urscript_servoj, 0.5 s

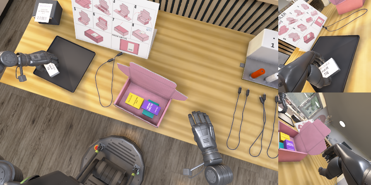R joints 19 58 -19 111 89 -31 -38, 498 -229 1024, 53 32 -78, 47 66 59, 36, tips 15 21 124, 21 72 126, 4 72 125, -12 73 122, -27 75 109. L joints 67 86 -92 83 126 -38 -57, 403 523 882, 0 0 -100, -86 51 0, 46, tips 16 -15 124, 21 -76 125, 4 -75 125, -12 -74 122, -28 -90 109. Torso joints 343. Base. Camera 333 -74 1823, 19 12 -97, 50 -86 -1
servoj([0.3346, 1.0200, -0.3316, 1.9454, 1.5532, -0.5484, -0.6705]) # right
rq_move(159) # right
set_thumb([0.015, 0.021, 0.124]) # right
set_index([0.021, 0.072, 0.126]) # right
set_middle([0.004, 0.072, 0.125]) # right
set_ring([-0.012, 0.073, 0.122]) # right
set_little([-0.027, 0.075, 0.109]) # right
servoj([1.1728, 1.5090, -1.6065, 1.4458, 2.1907, -0.6619, -0.9897]) # left
rq_move(133) # left
set_thumb([0.016, -0.015, 0.124]) # left
set_index([0.021, -0.076, 0.125]) # left
set_middle([0.004, -0.075, 0.125]) # left
set_ring([-0.012, -0.074, 0.122]) # left
set_little([-0.028, -0.090, 0.109]) # left
set_torso([0.343])
set_base([0.000, 0.000, 0.0000])

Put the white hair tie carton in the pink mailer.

servoj([0.3356, 1.0201, -0.3322, 1.9452, 1.5526, -0.5495, -0.6693]) # right
set_ring([-0.012, 0.072, 0.122]) # right
set_little([-0.028, 0.075, 0.109]) # right
servoj([1.2276, 1.5562, -1.5440, 1.4952, 2.1048, -0.7588, -0.8893]) # left
rq_move(172) # left
set_thumb([0.015, -0.021, 0.124]) # left
set_index([0.021, -0.072, 0.125]) # left
set_middle([0.004, -0.074, 0.125]) # left
set_ring([-0.012, -0.072, 0.121]) # left
set_base([0.000, 0.000, 0.0006])
